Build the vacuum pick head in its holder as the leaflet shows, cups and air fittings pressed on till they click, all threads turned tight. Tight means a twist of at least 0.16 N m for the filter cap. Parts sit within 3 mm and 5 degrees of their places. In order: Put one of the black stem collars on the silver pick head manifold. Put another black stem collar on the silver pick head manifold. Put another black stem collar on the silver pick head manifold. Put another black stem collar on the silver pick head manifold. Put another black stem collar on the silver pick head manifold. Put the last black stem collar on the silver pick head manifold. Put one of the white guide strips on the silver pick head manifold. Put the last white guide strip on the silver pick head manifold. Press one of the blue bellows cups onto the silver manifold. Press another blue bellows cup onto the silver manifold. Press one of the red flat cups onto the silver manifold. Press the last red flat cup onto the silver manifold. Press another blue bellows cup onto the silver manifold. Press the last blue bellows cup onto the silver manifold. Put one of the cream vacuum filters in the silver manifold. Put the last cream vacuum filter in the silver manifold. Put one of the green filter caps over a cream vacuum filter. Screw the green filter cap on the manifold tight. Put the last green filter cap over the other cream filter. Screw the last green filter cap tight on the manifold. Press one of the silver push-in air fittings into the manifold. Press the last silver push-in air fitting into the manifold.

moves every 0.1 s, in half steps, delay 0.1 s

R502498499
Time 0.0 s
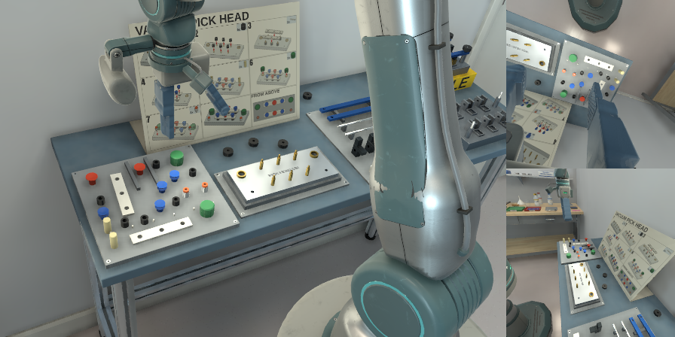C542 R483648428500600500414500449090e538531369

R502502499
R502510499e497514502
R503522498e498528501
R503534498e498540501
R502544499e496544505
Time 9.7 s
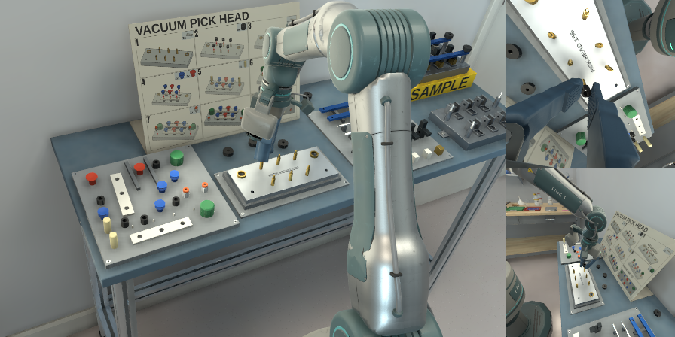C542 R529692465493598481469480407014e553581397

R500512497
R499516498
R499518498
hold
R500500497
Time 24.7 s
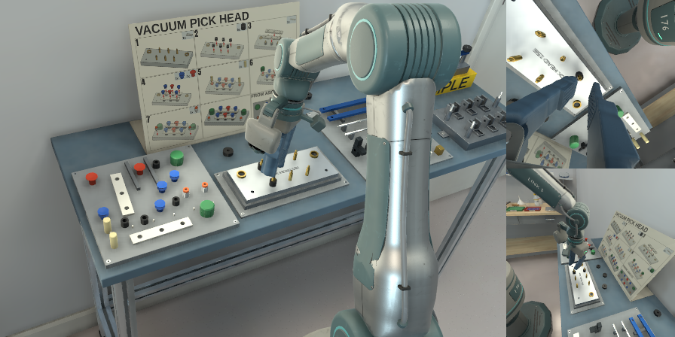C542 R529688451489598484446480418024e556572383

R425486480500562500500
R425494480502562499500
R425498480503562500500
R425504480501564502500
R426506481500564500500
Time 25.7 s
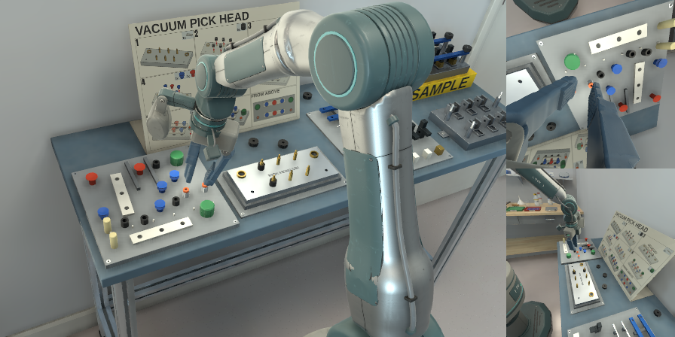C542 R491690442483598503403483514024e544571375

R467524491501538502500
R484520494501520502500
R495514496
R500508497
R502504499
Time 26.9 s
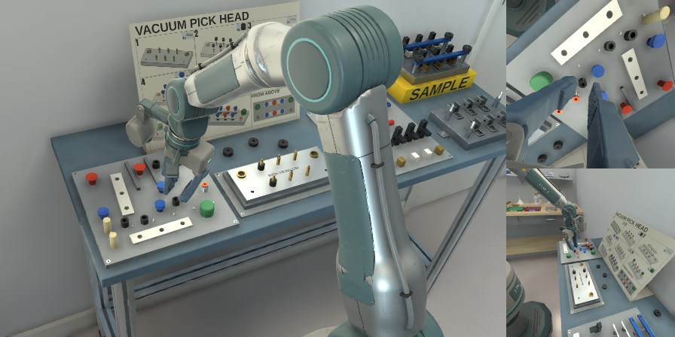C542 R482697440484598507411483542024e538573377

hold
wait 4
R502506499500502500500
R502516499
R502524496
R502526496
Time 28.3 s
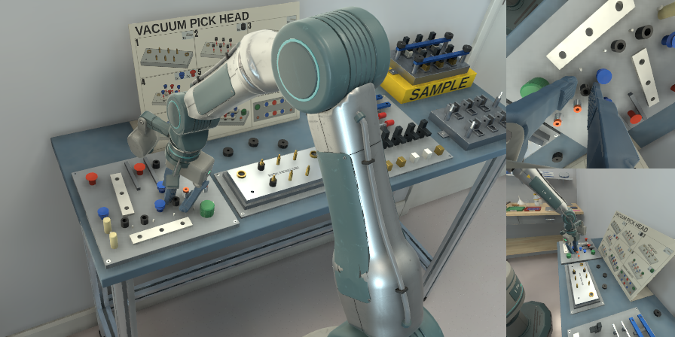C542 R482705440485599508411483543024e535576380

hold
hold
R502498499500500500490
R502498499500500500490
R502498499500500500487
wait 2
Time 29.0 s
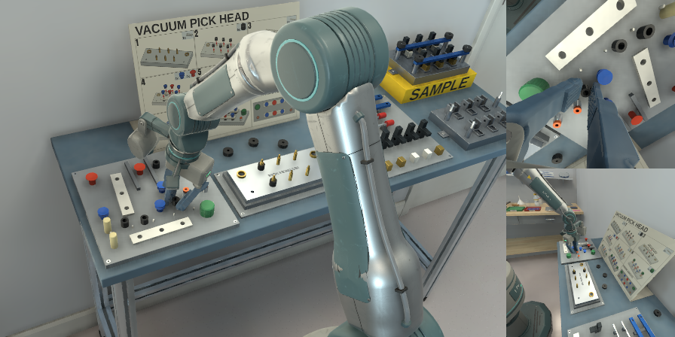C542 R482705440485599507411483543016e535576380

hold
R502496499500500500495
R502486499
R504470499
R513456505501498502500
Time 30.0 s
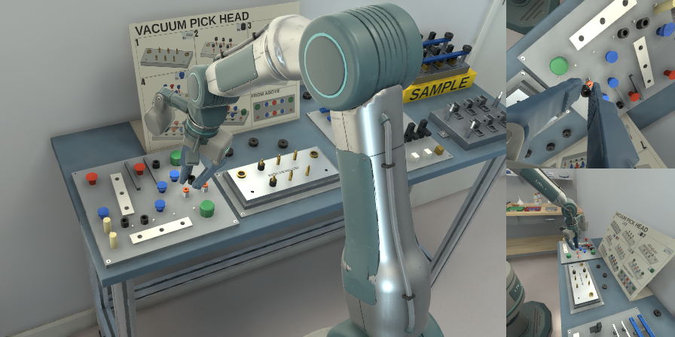C542 R492692446483598507410482540015e543571376

R577478546500494500500
R577484546500494500500
R578488545503496500500
R578490545503496500500
R578492545502496499500
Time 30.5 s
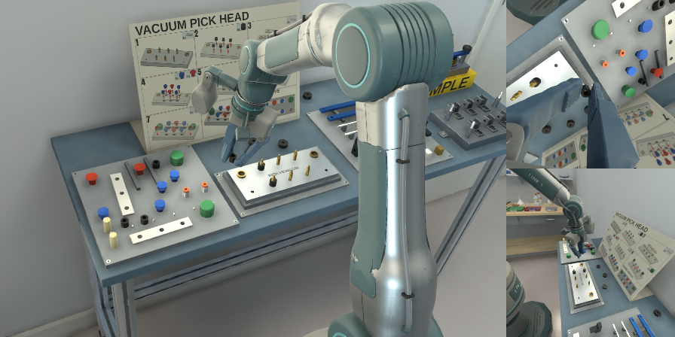C542 R515687460481598507409480535015e554571380

R577498546502496499500
R572504542500496500500
R565506537500496500500
R550512529502496499500
R533514519502496499500
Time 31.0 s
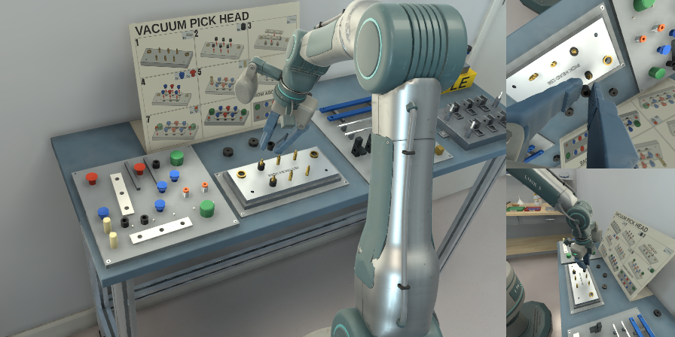C542 R534687472480598506407480531015e560574388

R516516508
R507512503
R502508499
R500504497
hold
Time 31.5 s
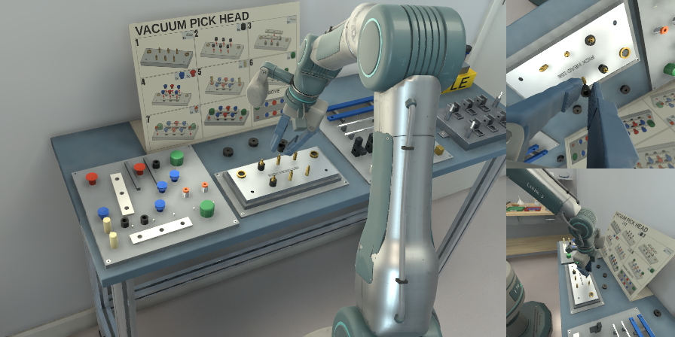C542 R538692474481598506407480530015e561576391

hold
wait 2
R498498497
R497498495
hold
hold
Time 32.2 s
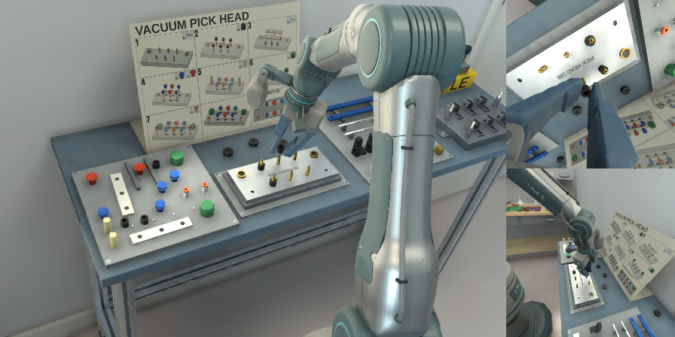C542 R538692474481598506407480530015e561576391

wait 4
R499502496
R498506494
R498510494
R498512497503502500500
R499516498
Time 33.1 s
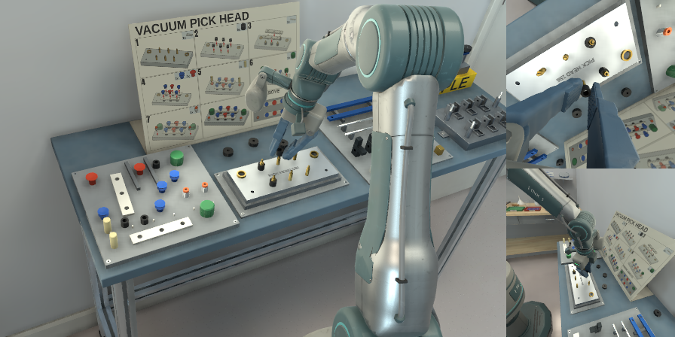C542 R537694473481598506407480530015e561576391

R500518497500500500500
R500512497
hold
hold
hold
R499506498
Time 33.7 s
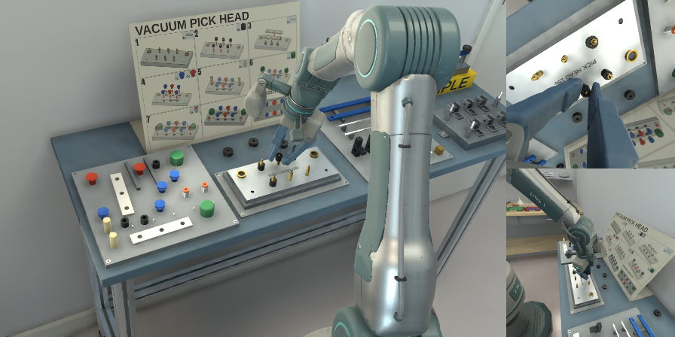C542 R537697473481598507407480531015e560577393

R499514498
R499516498
R500510497
R500504497
hold
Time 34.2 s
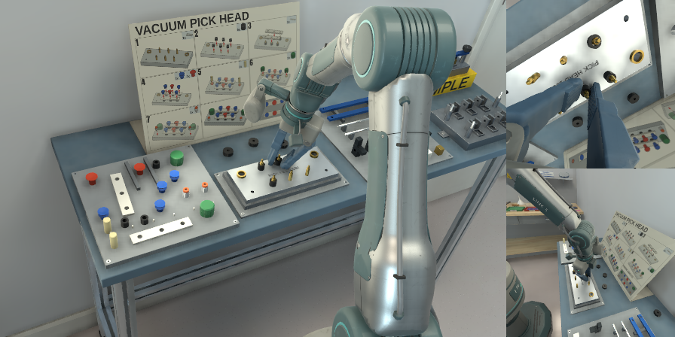C542 R537701473481598507407480530015e560578395

hold
R499498498500500500510
R499498498500500500509
hold
hold
R500498497
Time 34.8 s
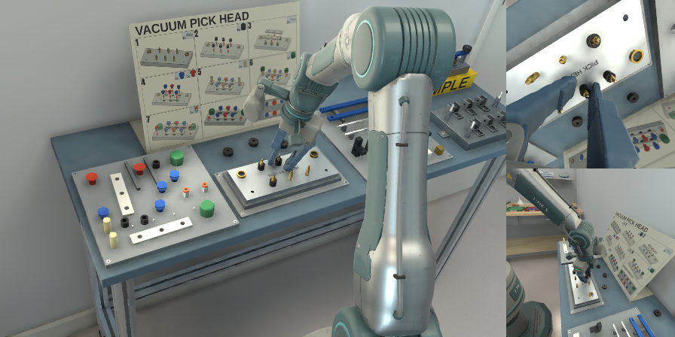C542 R537701473481598507407480530024e560579395

R498494497
R498484497
R498474497
R495460496500492500500
R489446495500476500500
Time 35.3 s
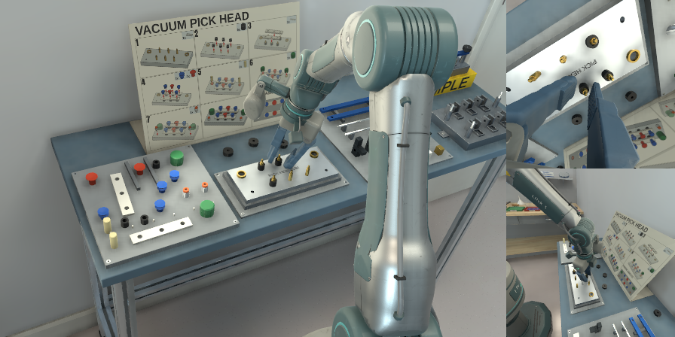C542 R537697473481598506407480530024e560577392

R474444494497460500500
R453454489494446499500
R439470487493438500500
R434480486493434500500
R434488486493434497500
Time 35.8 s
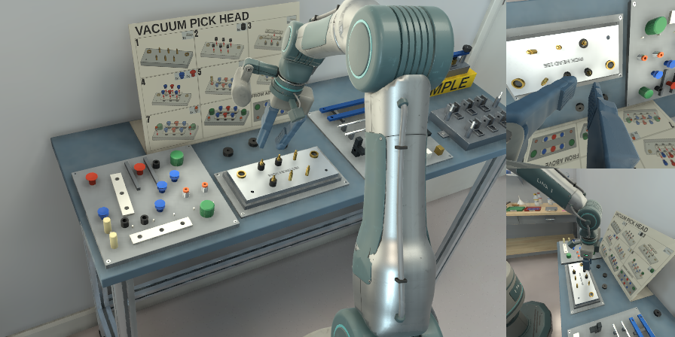C542 R528686472481598496402480492024e557577392

R434492486495436496500
R434496486495436496500
R434498486495436496500
R433500488495436496500
R435502487495436496500
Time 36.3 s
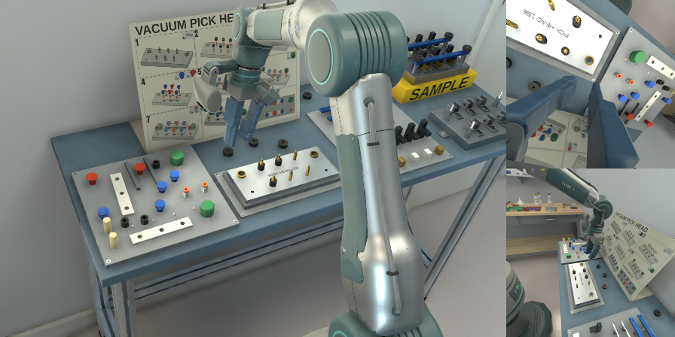C542 R508685468493598480429482432024e543586399

R436506489497436495500
R437508491498436494500
R437510491498436494500
R437510491499436496500
R437514491501436494500
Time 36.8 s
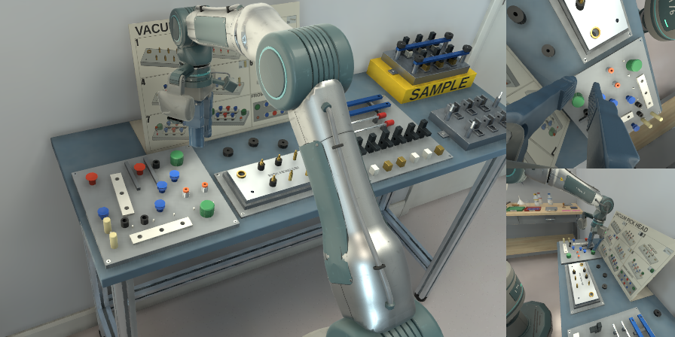C542 R492687466510597479475482405024e531593402

R438518492501436494500
R447522494501442494500
R460522496502454496500
R476520497502472499500
R489516498503488500500
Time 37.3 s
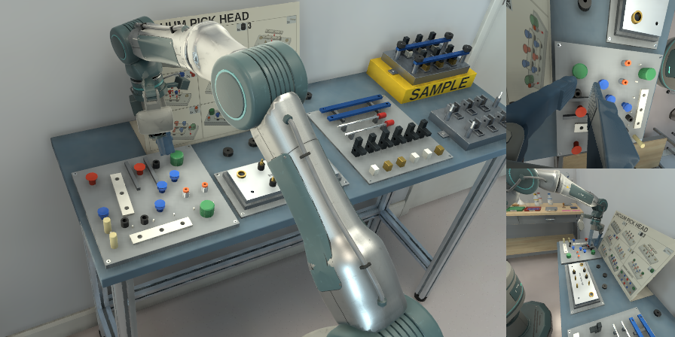C542 R476693465525596489528482406024e517601401

R499512498
R502506499
R502502499
hold
hold
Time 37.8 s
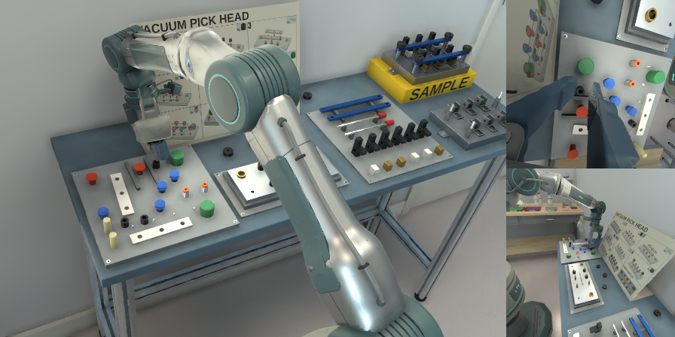C542 R475696465525596491533483407024e516602401

hold
hold
hold
R504496499
R506498501
R504498499
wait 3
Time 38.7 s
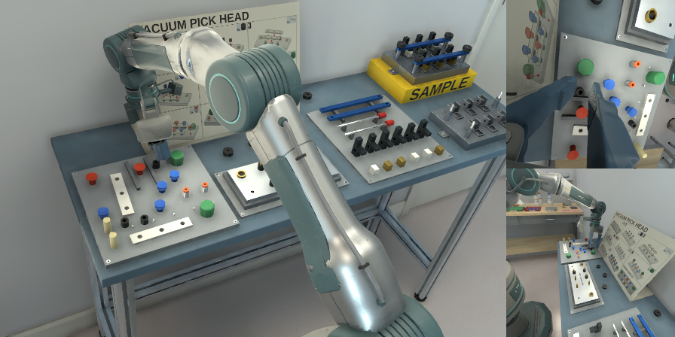C542 R475696465525596491533483407024e516602401

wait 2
R500508500
R498520501498500501500
R498526501
R503524500
R503520498
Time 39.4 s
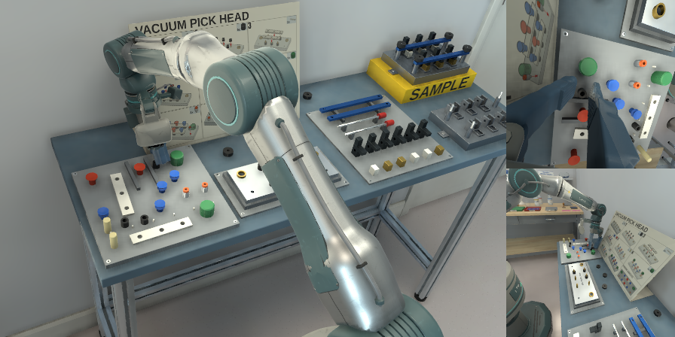C542 R474701465525596491533482407024e515605402

R502514499
R502508499
R502504499
hold
R502500499
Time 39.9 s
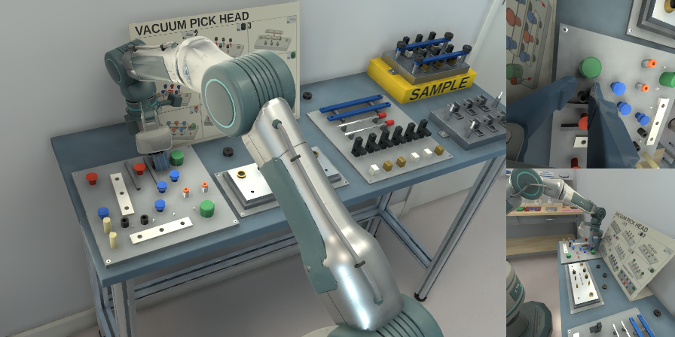C542 R475704465525596491533482407024e514606403

hold
hold
R502498499500500500487
hold
hold
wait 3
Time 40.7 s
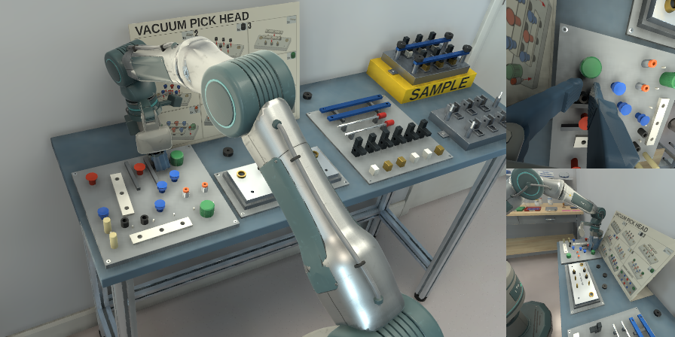C542 R475704465525596490533482407015e514606403

R502492499500500500495
R502480499
R510464497500502500500
R524450495500506500500
R551446493500510500500
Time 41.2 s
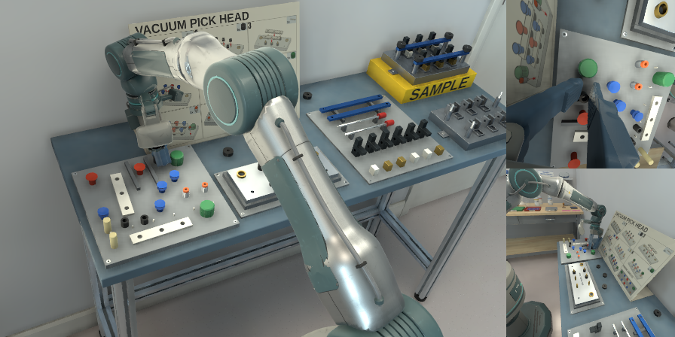C542 R476699465525596490532482407015e515604402

R579450491499512498500
R600458488497514500500
R607466488497514500500
R610474489499514498500
R608480487499514498500
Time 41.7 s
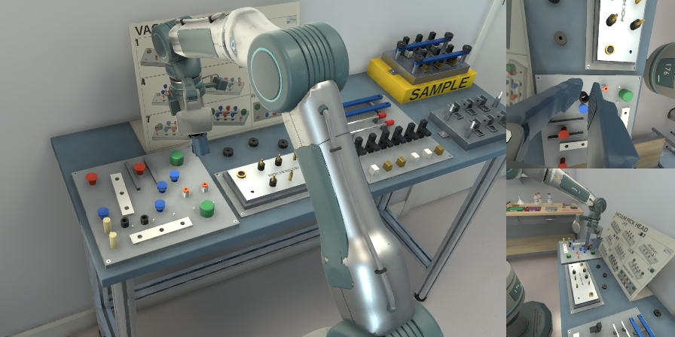C542 R499688463523596487521482404015e529590398

R610484486499514498500
R611488488499514498500
R611492488499514498500
R608496487499514498500
R601500487499514498500
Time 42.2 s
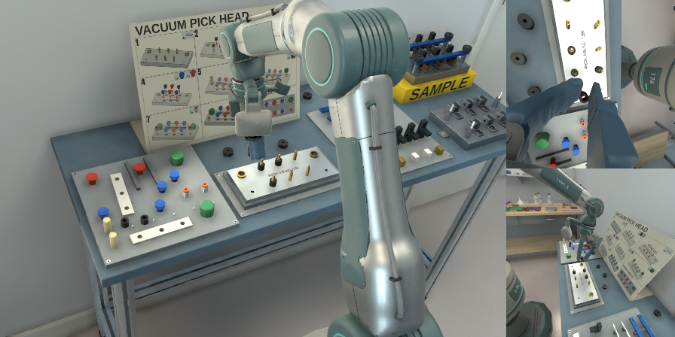C542 R532686459521596482506481402015e548578392

R588504489499514498500
R569510490499512498500
R549514493499510498500
R531514495499506498500
R515514497
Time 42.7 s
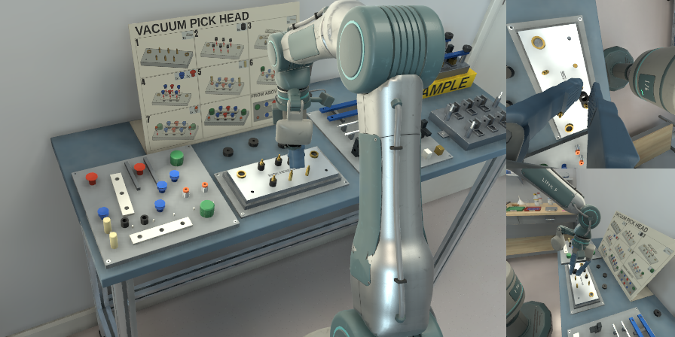C542 R549689458519596479496479402015e555577391

R503512498
R499506498
hold
R499498496
hold
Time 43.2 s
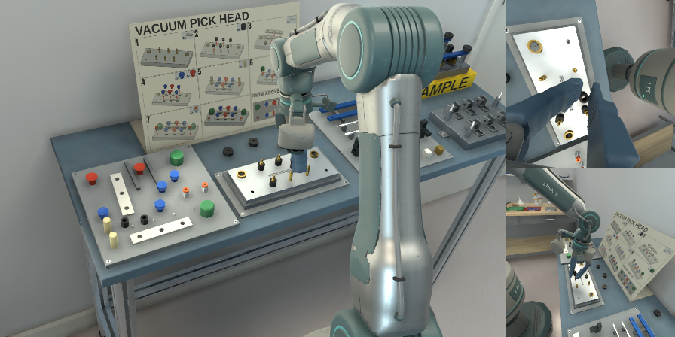C542 R550691458519596479496479402015e555578393

hold
hold
hold
hold
R498498497
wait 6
R499502498501502502500
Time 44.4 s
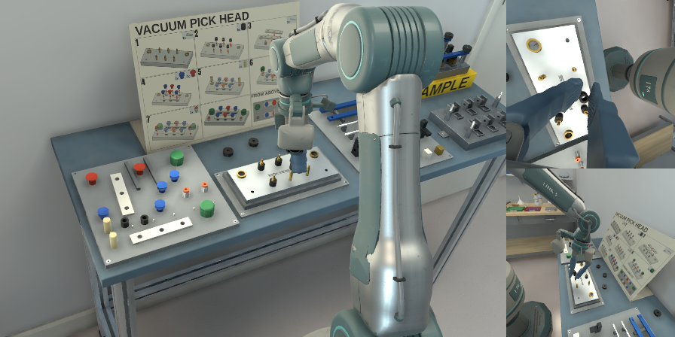C542 R550691457519596479496479402015e555578393

R497506500503502500500
R499510498
R498514497
R499518498
R499518498
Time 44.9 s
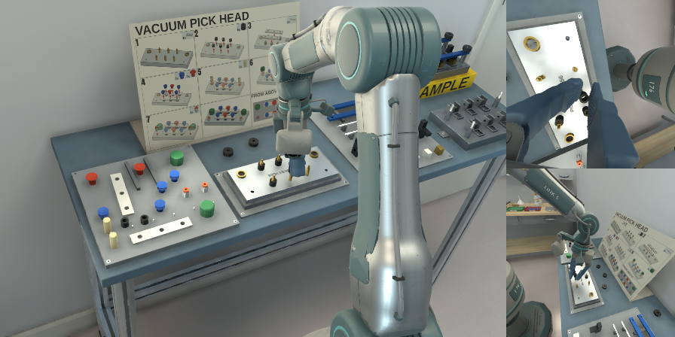C542 R549695457519596480495480402015e555578394

R500512497
hold
hold
hold
R499506498
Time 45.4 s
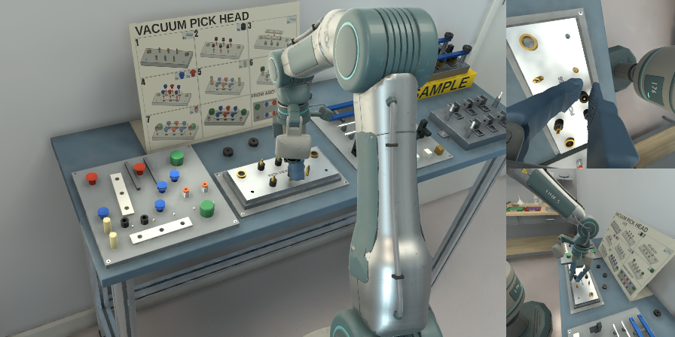C542 R549697457519596480495480402015e555579395

R499514498
R500514497
R500510497
hold
R499502498
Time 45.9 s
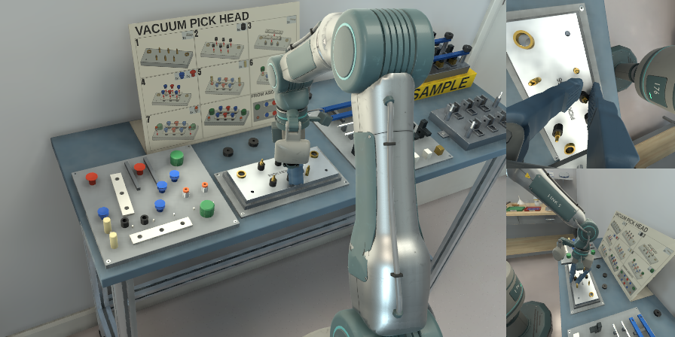C542 R549700457519596480495480402015e554580396

R499500498
hold
hold
R499500498500500500510
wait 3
R500498497
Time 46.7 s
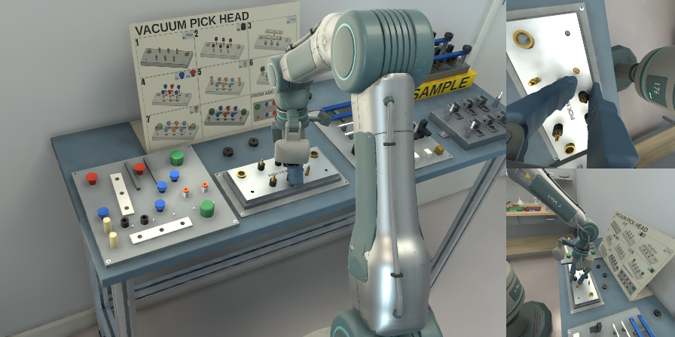C542 R549700457519596479495480402024e554581397

R499494496
R499484496
R499474496
R494462495501500502500
R480450489500500507500
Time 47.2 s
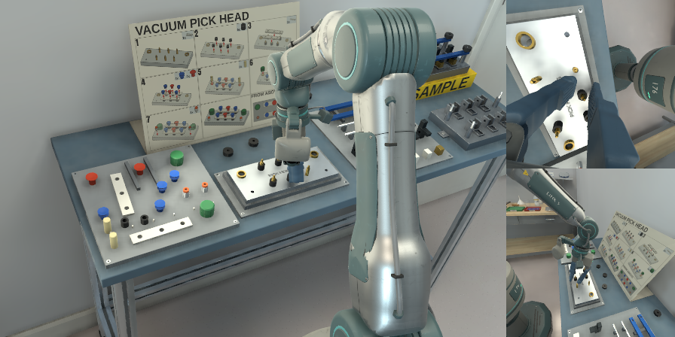C542 R549697457519596480495480402025e555578394

R456450480500498514500
R427458466501496519500
R406472456501496522500
R399482454501496522500
R399490454499496523500
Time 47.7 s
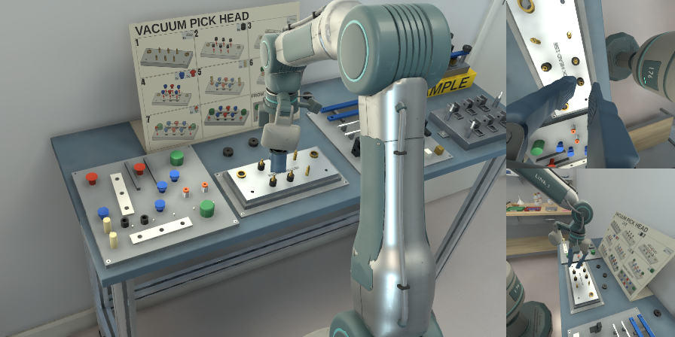C542 R532686450505598481501481402025e553573383

R396492453500496524500
R396498453500496524500
R396500453499496523500
R398504452497494524500
R396506453498494526500
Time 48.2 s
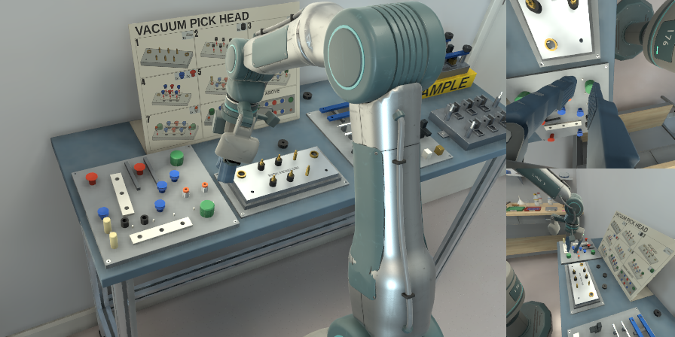C542 R504686437486597481509482402025e547571378

R399508454497496524500
R399512454497496524500
R406514456496496525500
R417516463496496525500
R436518472496496522500
